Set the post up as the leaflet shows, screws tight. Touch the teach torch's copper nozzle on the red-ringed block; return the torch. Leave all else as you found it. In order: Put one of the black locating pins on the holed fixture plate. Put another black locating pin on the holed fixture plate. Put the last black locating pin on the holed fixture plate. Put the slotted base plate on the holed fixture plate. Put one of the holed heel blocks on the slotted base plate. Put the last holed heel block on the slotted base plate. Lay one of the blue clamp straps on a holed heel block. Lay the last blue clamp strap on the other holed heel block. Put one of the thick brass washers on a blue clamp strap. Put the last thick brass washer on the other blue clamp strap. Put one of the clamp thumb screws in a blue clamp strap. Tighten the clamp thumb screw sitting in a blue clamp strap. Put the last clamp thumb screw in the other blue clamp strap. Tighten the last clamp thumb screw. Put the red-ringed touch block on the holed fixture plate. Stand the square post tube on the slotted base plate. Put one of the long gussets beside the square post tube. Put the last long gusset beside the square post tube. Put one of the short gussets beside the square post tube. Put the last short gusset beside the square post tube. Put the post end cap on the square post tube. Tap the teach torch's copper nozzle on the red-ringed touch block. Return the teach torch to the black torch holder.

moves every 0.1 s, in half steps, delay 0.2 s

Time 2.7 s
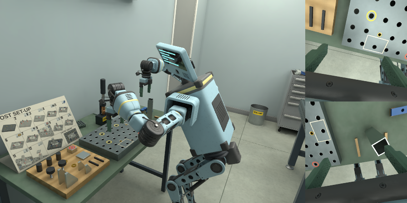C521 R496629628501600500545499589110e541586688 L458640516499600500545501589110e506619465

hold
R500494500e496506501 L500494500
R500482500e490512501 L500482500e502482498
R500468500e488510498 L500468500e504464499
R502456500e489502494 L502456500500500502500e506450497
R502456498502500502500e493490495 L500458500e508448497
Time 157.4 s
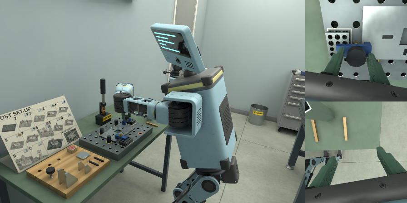C521 R545630653488599504532500595081e627591654 L463658592500600500435500424046e466600515

L462470426500446500500
L452492410498444500500
L449500404498446498500
L449502406500446498503
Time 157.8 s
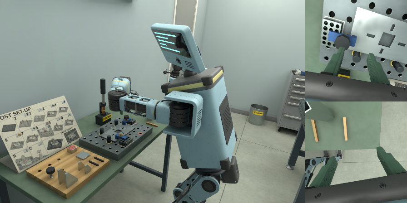C521 R545630653488599504532500595081e627591654 L456648577499600500472500404046e458598500

L451504406500446500500
L451504404498446500500e481498408
L451502404498446500500
L451500406500448500500
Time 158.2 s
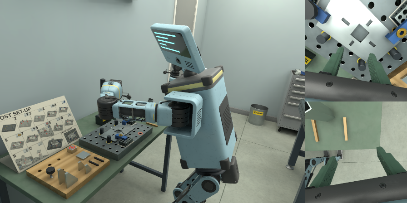C521 R545630653488599504532500595081e627591654 L446649558499600500508500400049e452599479

L451504406500448498500
L449502406500446500500
L449504404498446500500e505496418
L449502404498446500500
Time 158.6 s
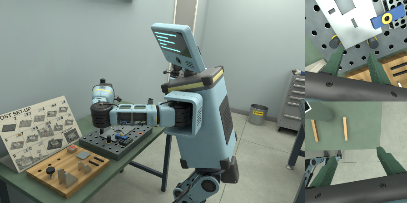C521 R545630653488599504532500595081e627591654 L436649537500600501547501412049e451600459

L451500406500446500500
L451502406500448500503
L451504406500448500500
L449502406500446500500
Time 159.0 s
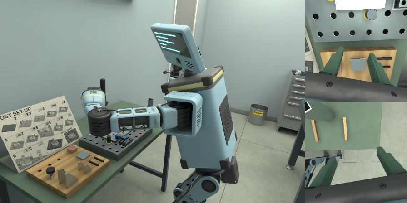C521 R545630653488599504532500595081e627591654 L424649513500600500582501442051e454600442

L449502406498446500500e520492446
L451502406498448500500e519490454
L451502404500448500500e520494456
L449502404500446500500
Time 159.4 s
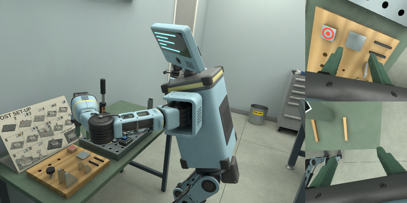C521 R545630653488599504532500595081e627591654 L414650494500600500597500475052e458599430

L451504404500446500500
L451504406500448500500
L449502406500446500500
L452512410500444502500
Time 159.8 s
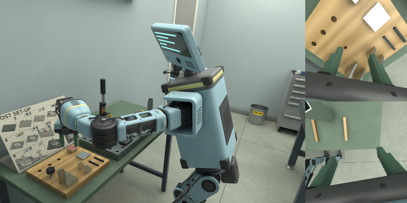C521 R545630653488599504532500595081e627591654 L403651473500600501599500516052e462598423

L458530421498442502500
L470548441498450500500
L486558474500470500500e497512504
L497550495500486500500
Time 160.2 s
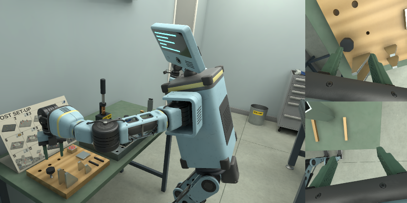C521 R545630653488599504532500595081e627591654 L394655454500600500583500556052e463600422

L500524502
hold
hold
L497506504500502502500
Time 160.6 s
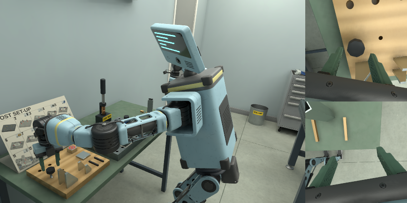C521 R545630653488599504532500595081e627591654 L393663452500600500577500564052e463602422

L493512505
L493524505
L496532501
L500532500
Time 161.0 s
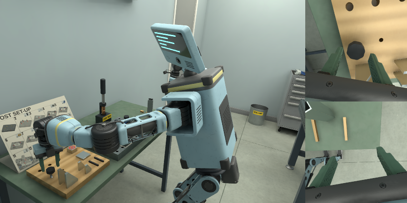C521 R545630653488599504532500595081e627591654 L392667453500600500578500563052e463603424

L500524500
L500514500
hold
hold
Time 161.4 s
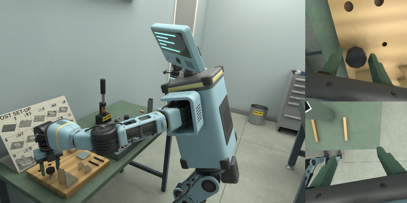C521 R545630653488599504532500595081e627591654 L392672453499600500577500563052e462605424

L500500500500500500460
L500500500500500500460
L500500500500500500460
L500500500500500500490
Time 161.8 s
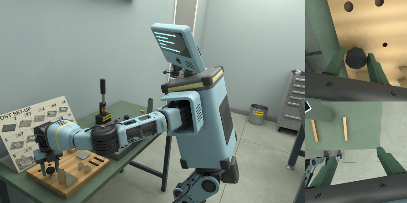C521 R545630653488599504532500595081e627591654 L392672453499600500577500563035e462605425

L500500500500500500490
L500500500500500500490
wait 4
L500492500
L500482500
L500472502500500502500
L502470500
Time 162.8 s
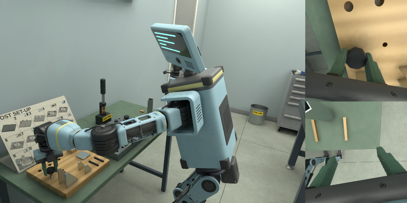C521 R545630653488599504532500595081e627591654 L392670453499600500577500563034e462605424

L500468500
L502466502
L518470519
L535476539
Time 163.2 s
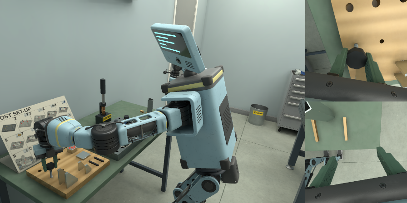C521 R545630653488599504532500595081e627591654 L392664454498600500577501563034e463602423

L552480560e506490489
L566482574500502498500e505488491
L572484581
L573486583500500498500
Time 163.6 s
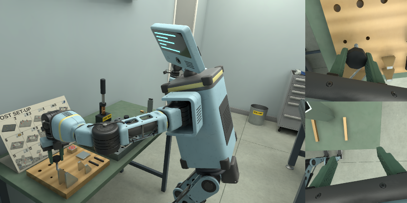C521 R545630653488599504532500595081e627591654 L402658466498600500578501563034e465600420

L573486583
L573488583
L573488583
L571486583e481496532
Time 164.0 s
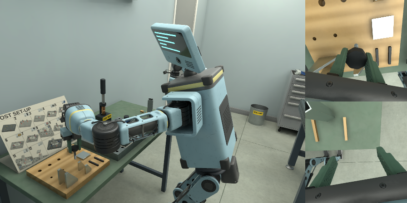C521 R545630653488599504532500595081e627591654 L416655482499600500578501563034e463601422

L572486581e479494537
L573486583e477498545
L573486583
L569484582
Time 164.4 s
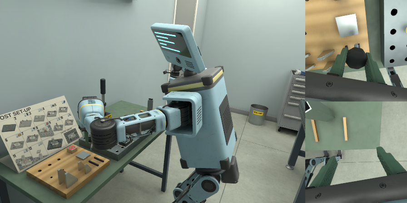C521 R545630653488599504532500595081e627591654 L432653500499600499578501563034e459600430

L572486581
L572486581
L572490581e481498580
L570494580e484496583
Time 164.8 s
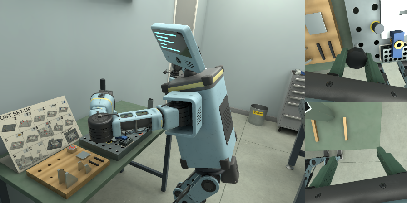C521 R545630653488599504532500595081e627591654 L447649519499600500578501563034e453601445

L556508564
L538522544
L519520521
hold
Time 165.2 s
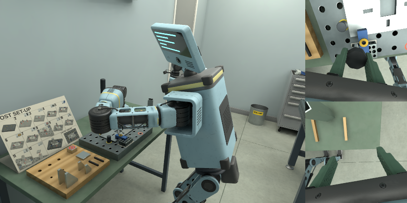C521 R545630653488599504532500595081e627591654 L460650535499600499578501563034e451602460

hold
hold
L500500500
L498504500
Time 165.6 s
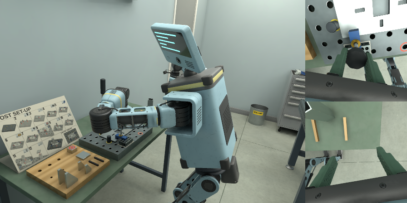C521 R545630653488599504532500595081e627591654 L462652536499600500578501563034e451603461

L496506501
L496510501
L496514499
L498500500500500500500
hold
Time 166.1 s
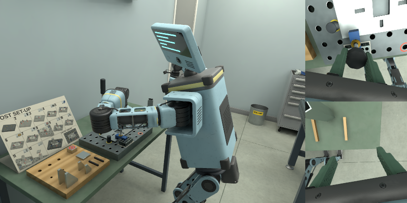C521 R546630653488599504532500595081e627591654 L462652536499600500578501563034e451603461

hold
hold
hold
hold
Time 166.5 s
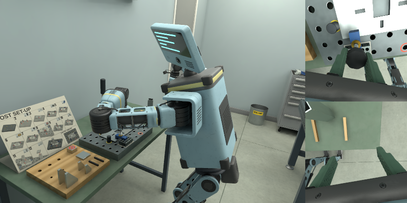C521 R545630653488599504532500595081e627591654 L461652536499600500578501563034e451603461

L498500500
L498498500
L498500500
L498506500
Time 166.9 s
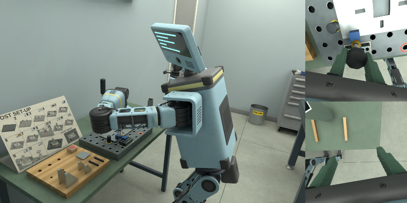C521 R545630653488599504532500595081e627591654 L461652536499600500578501563034e451603461

L500510500
L500510500
L500510500
L500510500
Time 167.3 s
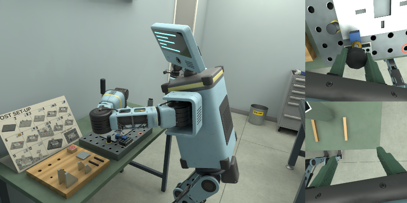C521 R545630653488599504532500595081e627591654 L461654536499600500578501563034e451604461

L502510500
L502510500
L500510500
L500510500
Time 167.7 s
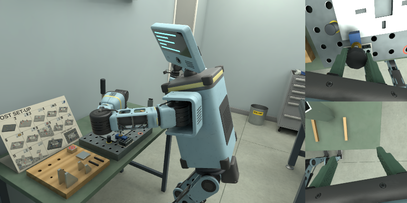C521 R545630653488599504532500595081e627591654 L461656536499600500578501563034e451605461

L500510500
L500510500
L500510500
L500510500
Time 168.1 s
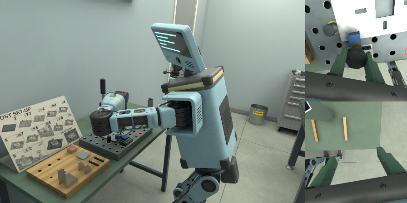C521 R545630653488599504532500595081e627591654 L461658536499600500578501563034e452606460

L500510500
L500510500
L500510500
L500510500
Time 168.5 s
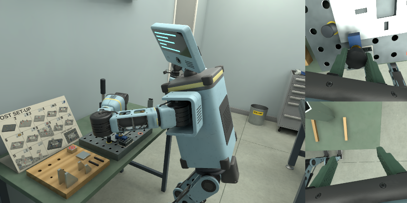C521 R545630653488599504532500595081e627591654 L461661536499600500578501563034e452608460

L500510500
L500510500
L500500500
hold
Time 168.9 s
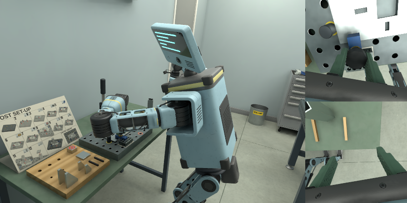C521 R545630653488599504532500595081e627591654 L461662536499600500578501563034e452608460

hold
hold
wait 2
L498500500500540500500
L498502500500584500500
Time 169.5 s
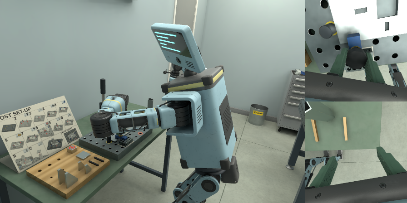C521 R545630653488599504532500595081e627591654 L461662536499600500578501563034e452608460

L498502500500602500500
L498502500500608500500e498486498
L498502500500610500500
L498502500500612500500
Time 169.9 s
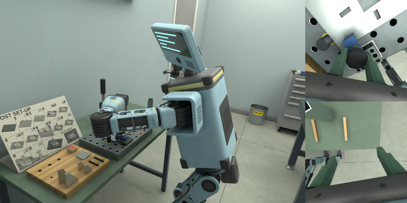C521 R545630653488599504532500595081e627591654 L461662536499600500600501506034e452607460

L498502500500612500500
L500502498500610500500
L500502498500612500500e498486500
L500502498498612500500
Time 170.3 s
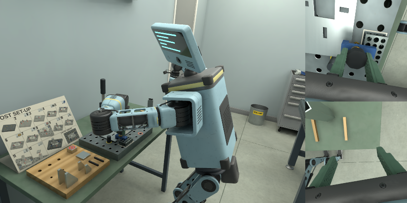C521 R545630653488599504532500595081e627591654 L461662536499600500571501429034e452605460

L500502498500612500500
L500502498500610500500
L500502498498610500500
L500502498500612500500e498488502
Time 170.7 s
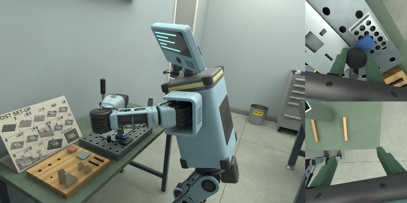C521 R545630653488599504532500595081e627591654 L461662536499600500494500400034e451603460

L500502498500612500500
L498502498500604502511
L498502498500564502500
L500502498500522500500
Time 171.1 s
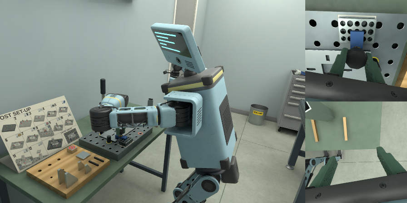C521 R545630653488599504532500595081e627591654 L461662536500600500422500438034e451601460

hold
L500500500500492500500
L500500500500454500500
L500500500500416500500e500500502
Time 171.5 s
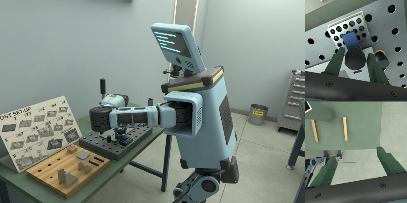C521 R545630653488599504532500595081e627591654 L461662536499600500412500453045e451601460

L500500502500398500500
L500498502500394500500
L500500500500392500500
L500500500500392500500e502504500
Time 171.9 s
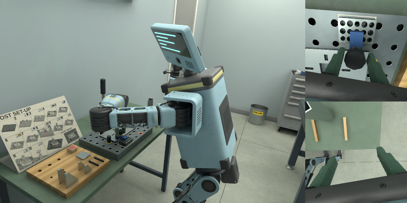C521 R545630653488599504532500595081e627591654 L461662536499600500456500410045e451603460

L500500500500394500500
L500500500500396500500
L500502500500394500500
L500500500500394500500e500506500
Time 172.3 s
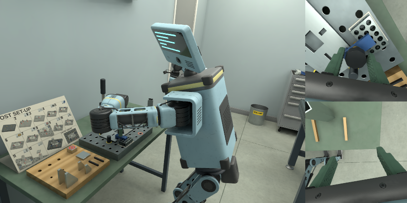C521 R545630653488599504532500595081e627591654 L461662536499600500544500410045e451604460

L502500500500394500500
L500500500500394500500
L500500500500394500500e502506500
L500500500500394500500
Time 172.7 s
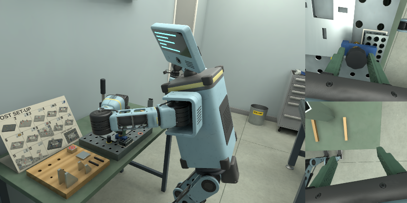C521 R545630653488599504532500595081e627591654 L461662536499600500595501470045e452606460

L500500500500394500500
L500502500500394500500
L500500500500394500500e500508498
L500500500502394500500
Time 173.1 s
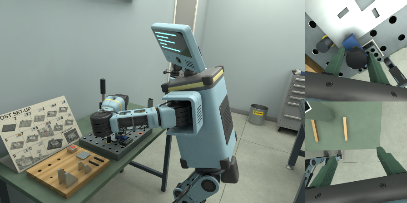C521 R545630653488599504532500595081e627591654 L461662536499600500588501548045e452609460

L500500500502394500500
L500500500500394500500e502508500
L500500500500394500500
L500500500500394500500
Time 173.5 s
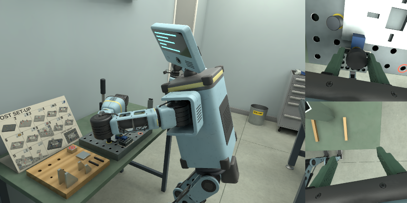C521 R545630653488599504532500595081e627591654 L461662536499600500535500594045e452611460

L500500500500394498500
L500500500500402500460e502508500
L500500500500438500460
L500500500500478500461
